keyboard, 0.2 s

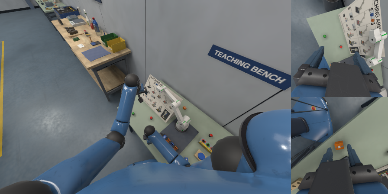R 28 914 235, 0 100 0, -21 0 98, 48. L -46 586 464, 11 94 33, 97 -17 16, 94. Base. Camera 1748, 0 80 60, 100 0 0

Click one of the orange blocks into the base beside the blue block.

R> a1 f1 q1
